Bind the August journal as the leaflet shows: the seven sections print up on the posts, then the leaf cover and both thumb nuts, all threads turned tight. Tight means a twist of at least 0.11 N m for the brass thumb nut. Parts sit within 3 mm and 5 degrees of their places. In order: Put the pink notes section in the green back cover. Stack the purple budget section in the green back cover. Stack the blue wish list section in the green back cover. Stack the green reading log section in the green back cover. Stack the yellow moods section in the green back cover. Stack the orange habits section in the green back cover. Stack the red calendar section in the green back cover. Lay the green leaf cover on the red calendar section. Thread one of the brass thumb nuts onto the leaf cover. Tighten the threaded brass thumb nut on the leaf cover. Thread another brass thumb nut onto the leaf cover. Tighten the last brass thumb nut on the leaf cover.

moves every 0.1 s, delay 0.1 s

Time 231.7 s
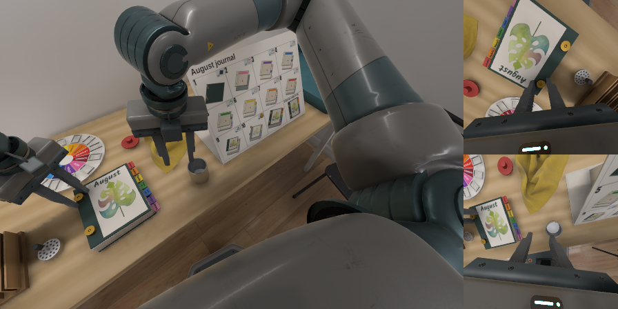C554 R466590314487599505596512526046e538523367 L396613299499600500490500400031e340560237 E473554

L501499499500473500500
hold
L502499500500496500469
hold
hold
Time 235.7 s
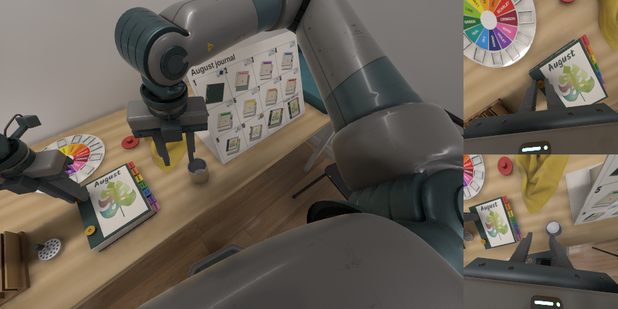C554 R466590314487599505596512526046e537523368 L396613299500600501599500515020e340559236 E473554

L501502499500549501500
L501502499499549500500
L501502499499546500500
L501502499499533500500
L501502499500519500500
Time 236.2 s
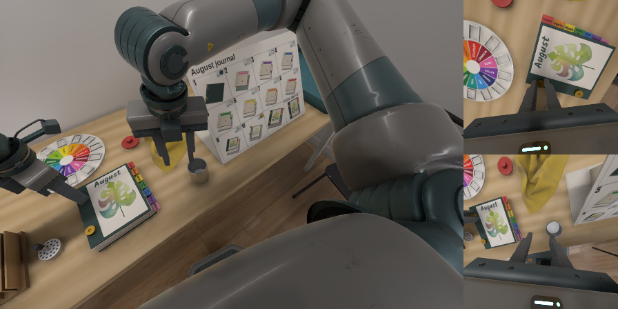C554 R466590314487599505596512526046e537523368 L396613299500600500587500450020e340558236 E473554

hold
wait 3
L501499500
hold
hold
hold
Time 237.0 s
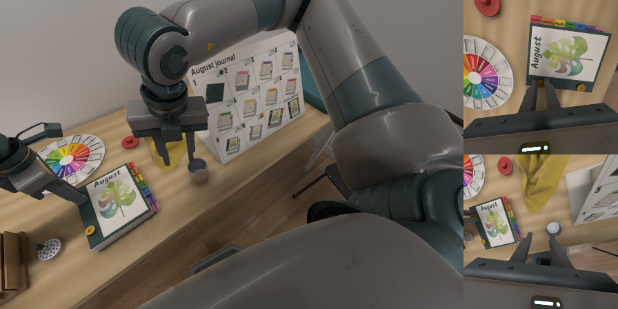C554 R466590314487599505596512526046e538523368 L396613299500600500580500440020e340558236 E473554

L501499500500500500500
hold
hold
hold
L501499499500500500512
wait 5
L501501500500478500500
L501502500500456500500
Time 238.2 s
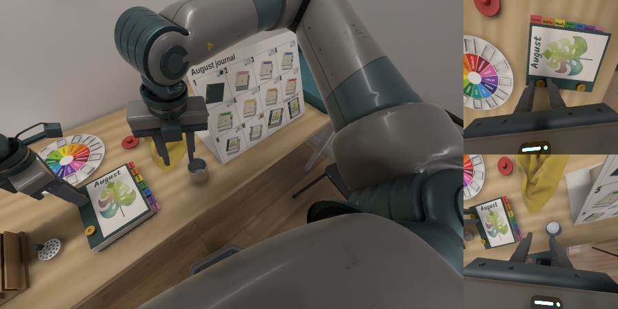C554 R466590314487599505596512526046e538523368 L396613298500600500580500440032e340558236 E473554

L501502500500439500500
L501500500500433500500
L501499499500431500500
L501499499500431500500
L502499499500431500500e500499501
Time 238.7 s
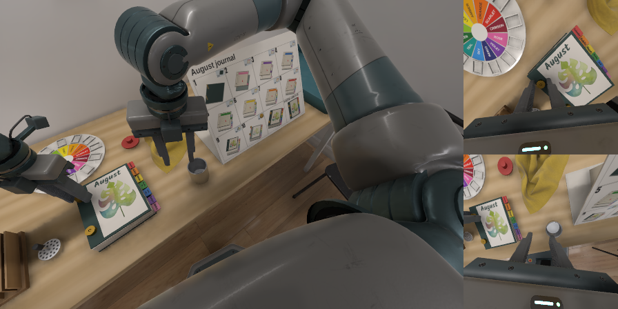C554 R466590314487599505596512526046e538523368 L396614299500600500599500512032e340559236 E473554

L502499499500434500500
L501499500500452500500
L501499500500473500500
hold
L501499499500497501469
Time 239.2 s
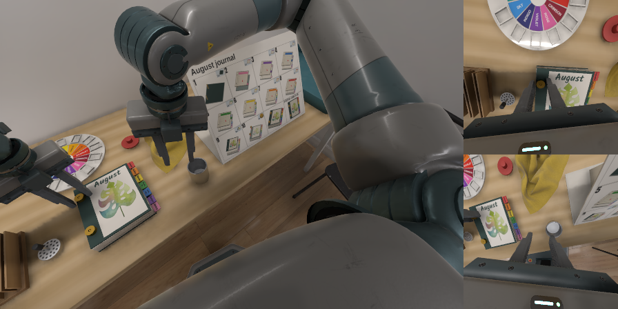C554 R466590314487599505596512526046e538523368 L396614299500600500561500579032e340559236 E473554

hold
hold
L501499499500500500500
L501499499500502500500
L501499500500514500500
L501500500500529500500
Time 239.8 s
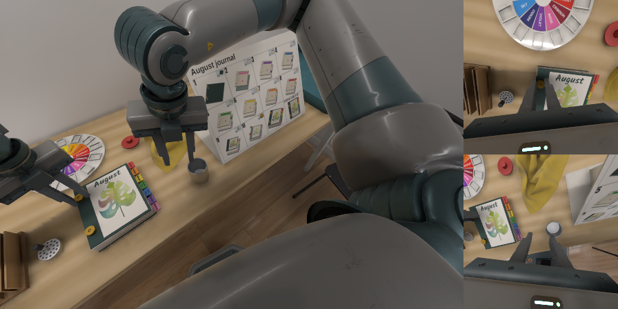C554 R466590314487599505596512526046e538523367 L396614298500600500559500581020e340559236 E473554

L501500500500540500500
L501501500500544500500
L501502499500546500500
L501502499500546500500
L501502499500547500500
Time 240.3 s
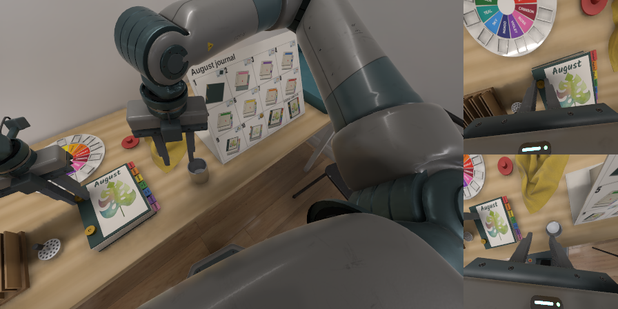C554 R466590314487599505596512526046e538523368 L396614299500600500588500548020e340559236 E473554

L501502499500547500500
L501502499500547501500
L501502499500546501500e500498501
L501502499500546501500
L501502499500544500500
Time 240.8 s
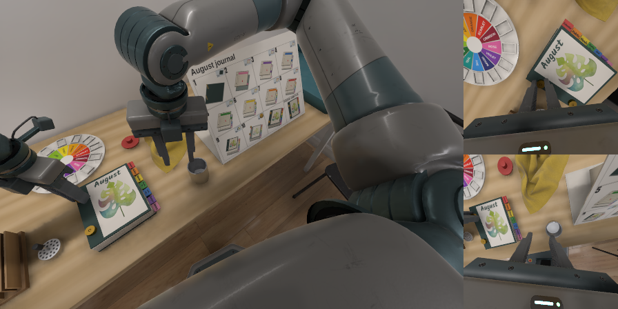C554 R466590314487599505596512526046e538523368 L396614299500600500598500479020e340559236 E473554

L501502499500533500500
hold
hold
hold
hold
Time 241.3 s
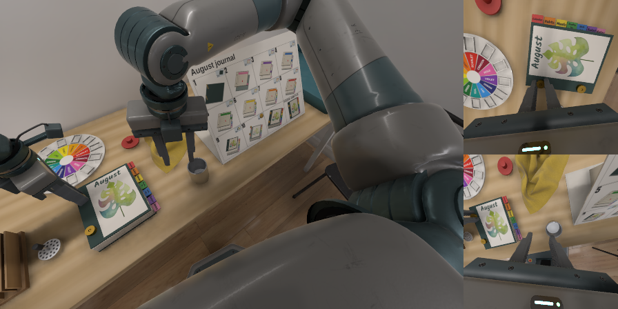C554 R466590314487599505596512526046e537523368 L396614299500600501581500442020e339559236 E473554

hold
L501499500
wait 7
L501499499500500500512
hold
hold
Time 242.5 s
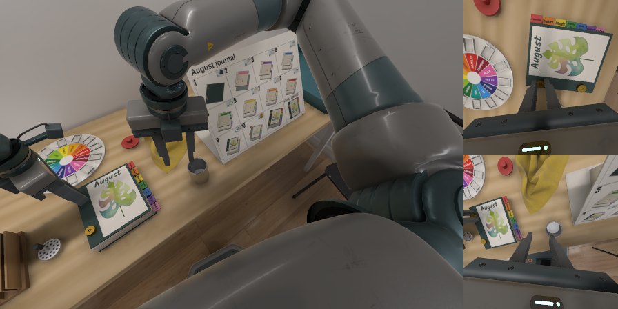C554 R466590314487599505596512526046e538523368 L396614299500600501581500441024e340558236 E473554

hold
hold
L501499500
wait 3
L501499499500496500500
L501501499500478500500
L501502499500457500500
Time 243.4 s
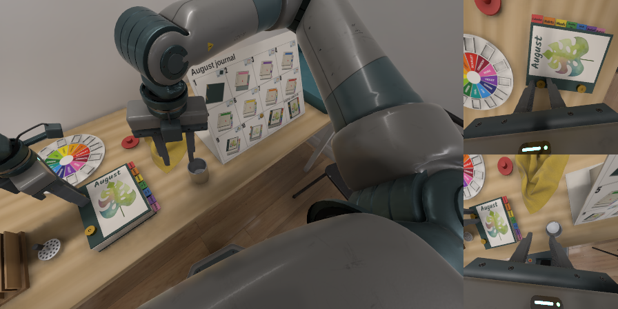C554 R466590314487599505596512526046e538523368 L396614299500600500582500443031e340558236 E473554

L502502500500442500500
L502501501500434500500
L502501501500431500500
L501500500500433500500
L501500499500445500500
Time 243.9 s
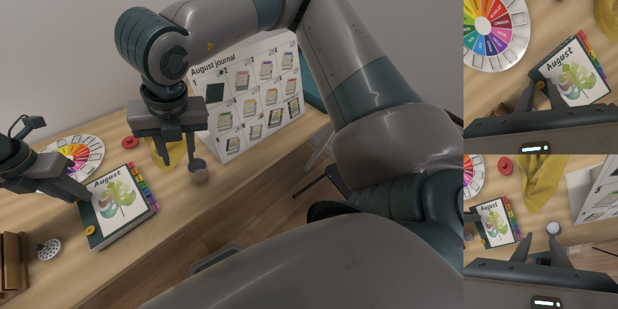C554 R466590314487599505596512526046e537523368 L396614299500600500599500512031e340560236 E473554

L501500498500459500500
L501500498500469500500e500499500
L501500499500474500500
L501500500500476501500
L501499500500478501500
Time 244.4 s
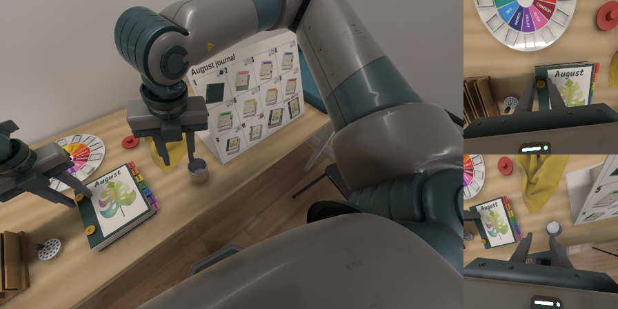C554 R466590314487599505596512526046e538523368 L396614299500600500572500569032e340560236 E473554

L501499500500485500500
L501499500500492500500
hold
L501499500500499500468
hold
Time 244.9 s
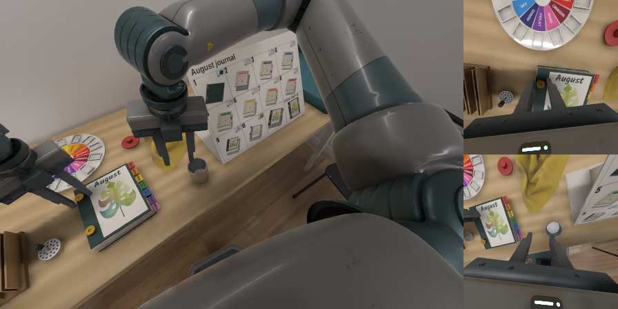C554 R466590314487599505596511526046e538523368 L396614299500600500559500581031e340560236 E473554

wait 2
L501499499500502500500
L501500499500514500500
L501500499500529500500
L501500499500540500500
L501501499500545500500
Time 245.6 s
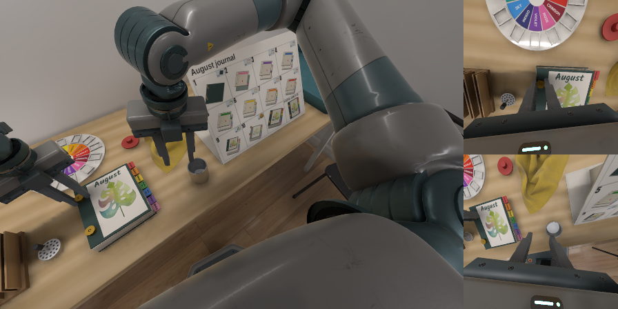C554 R466590314487599505596512526046e538523367 L396614299500600500569500573020e340560236 E473554

L501502499500546500500
L501502499500547501500
L501502499500547501500
L501502499500548500500e500499500
L501502499500548500500
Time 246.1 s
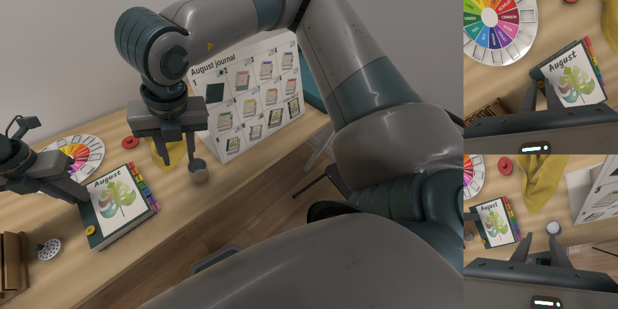C554 R466590314487599505596512526046e537523368 L396614299500600500598500518020e340560236 E473554

L501502499500548500500
L501502499500547500500
L501502499500545500500
L501502499500533500500
hold
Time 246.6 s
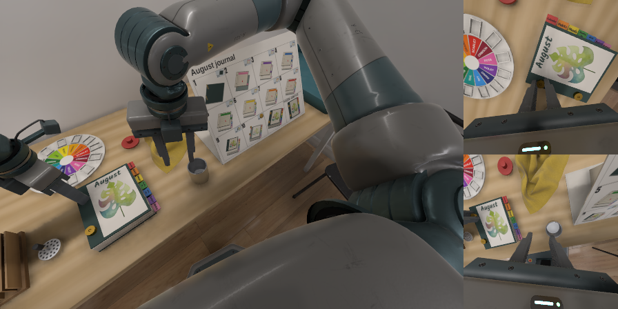C554 R466590314487599505596512526046e537524368 L396614299500600501589500455020e340559236 E473554

hold
hold
hold
hold
L501501499500501501511
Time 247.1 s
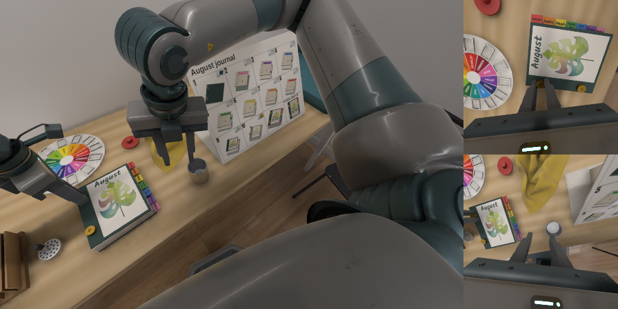C554 R466590314487599505596512526046e537524368 L396614299500600501581500441020e340559236 E473554

L501499499
L502498499
L502497499500500500500
hold
L501496500500496500500
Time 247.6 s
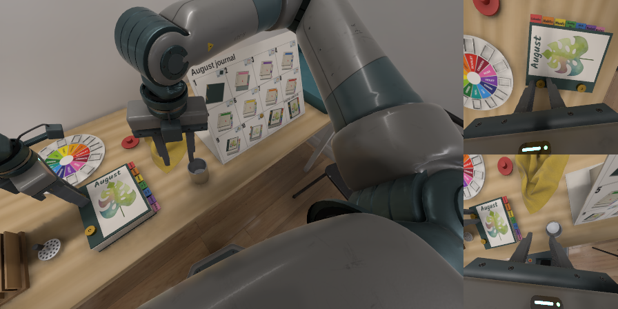C554 R466590314487599505596512526046e538523368 L396614298500600500580501441031e340559236 E473554

L501497500500478500500
L501498500500458500500
L501499500500443500500e500500501
L501499499500439500500
L501499499500454500500
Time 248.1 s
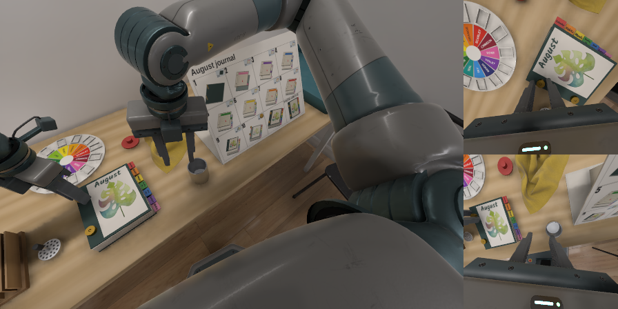C554 R466590314487599505596512526046e538523368 L396613299500600500598500482031e340559236 E473554

hold
hold
L501499500500497500469
hold
hold
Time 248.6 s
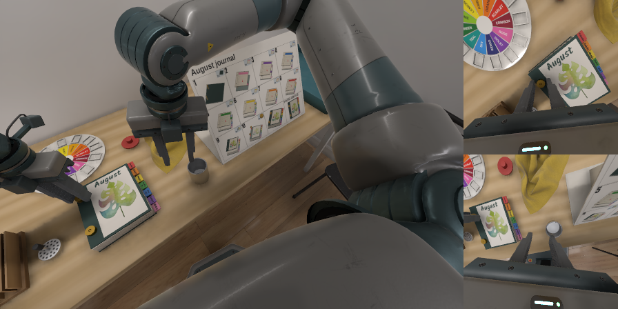C554 R466590314487599505596512526046e538523368 L396613299500600500599500514020e340559236 E473554

hold
L501499500500502500500
L501500500500512500500
L501500500500523500500
L501501499500533500500
L501502499500535501500
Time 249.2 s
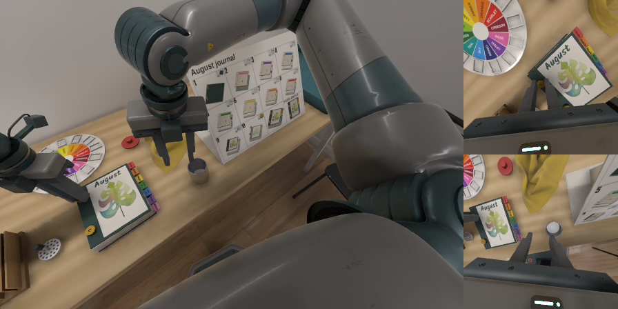C554 R466590314487599505596512526046e538523368 L396613299500600500600500500021e340559236 E473554

L501502499500530501500
L501501499500523500500
L501501499500517500500
L501501499500514500500
L501501499500513500500
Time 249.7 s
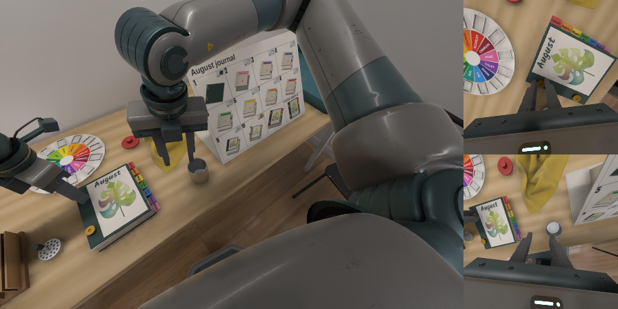C554 R466590314487599505596512526046e538523368 L396613299500600500594500465021e340559237 E473554

L501501499500512500500
L501501499500509500500
hold
hold
hold
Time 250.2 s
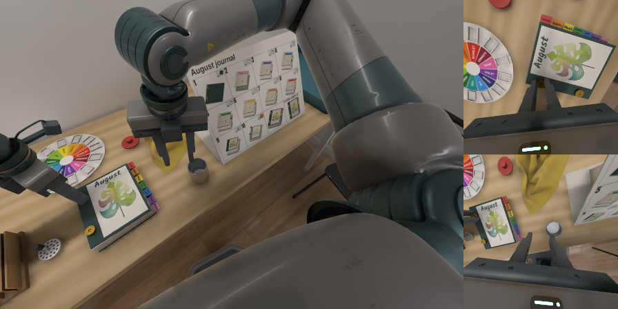C554 R466590314487599505596512526046e538523368 L396613299500600500588500453020e340559236 E473554

hold
L501501499500502500500
L501501499500505500500
L501501499500507500500
L501501499500509500500e501497502
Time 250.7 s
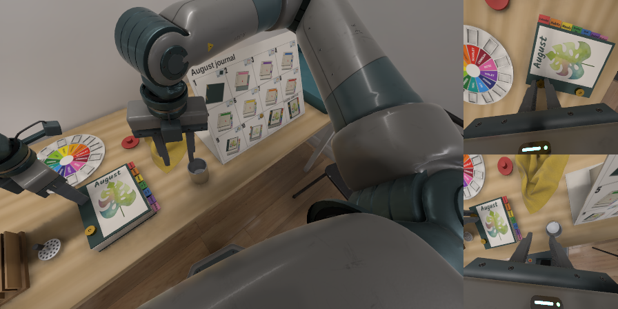C554 R466590314487599505596512526046e538523368 L396613299500600501586500449020e340559236 E473554

L501501499500508500500
L501500499500507500500
L501500499500505500500
hold
hold
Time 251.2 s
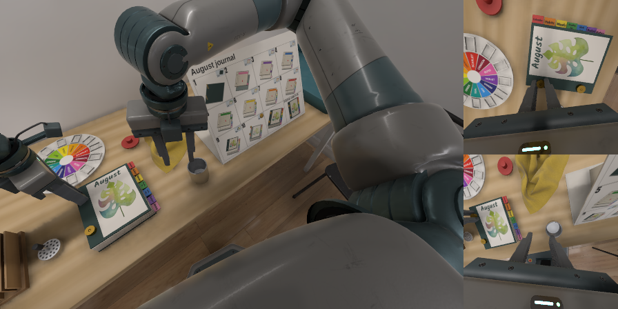C554 R466590314487599505596512526046e538523368 L396613299500600501582500442020e340558236 E473554

hold
L501500499500501501526
hold
hold
L501499500500501500500
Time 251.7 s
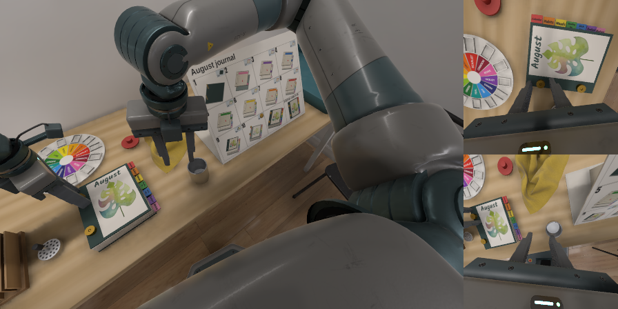C554 R466590314487599505596512526046e538523368 L396614299500600501581501441046e340558236 E473554

L501497500
L501486500
L502472499
L504455496
L507443492
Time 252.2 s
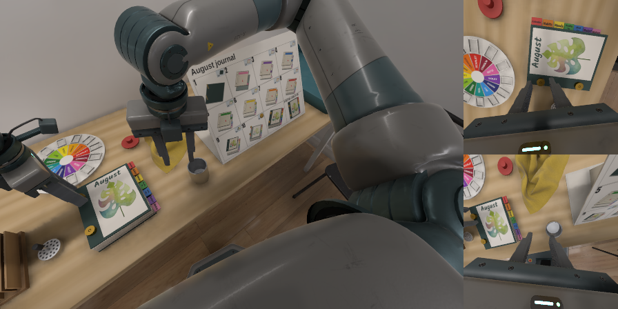C554 R466590314487599505596511526046e538523367 L396609299500600501581501441046e340556237 E473554

L512437486
L516438481
L516448480
L514461483499500500500
L509476489
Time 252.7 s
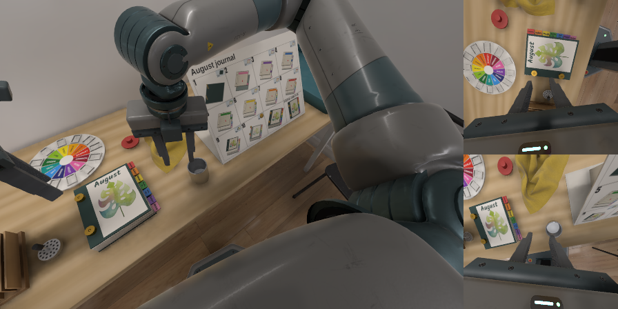C554 R466590314487599505596511526046e538523367 L400587293500600501580501441046e340544239 E473554

hold
L502495497
hold
hold
hold
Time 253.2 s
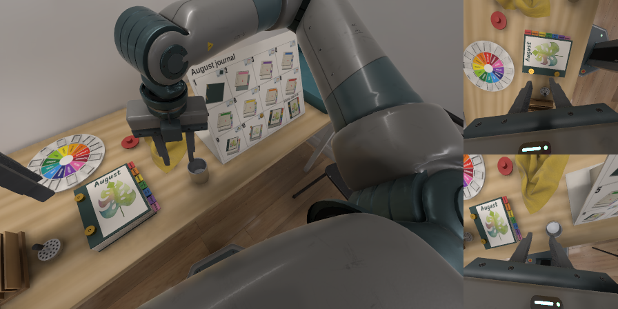C554 R466590314487599505596512526046e538523367 L402581291500600500581500441046e340541240 E473554

hold
hold
hold
hold
hold
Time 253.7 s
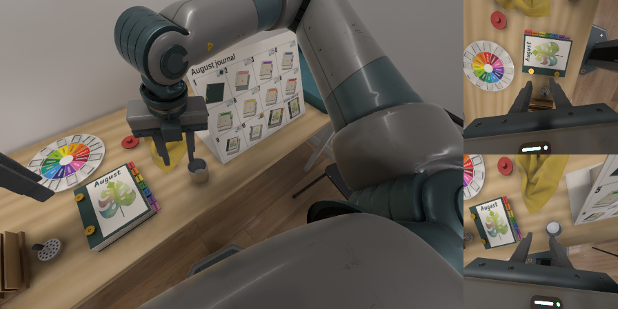C554 R466590314487599505596512526046e538523367 L402581291500600500581500441046e340541240 E473554

done
